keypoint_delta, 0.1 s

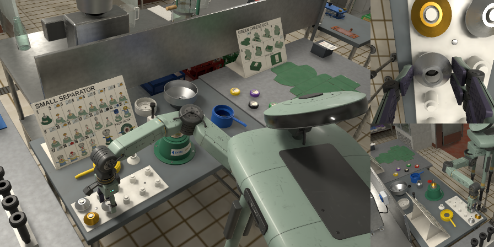R -211 1076 763, 0 100 -1, -61 0 79, 56. Base. Camera 1130, 5 65 76, 100 -8 0

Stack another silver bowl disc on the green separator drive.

R512460518498500503503500496 B500500500
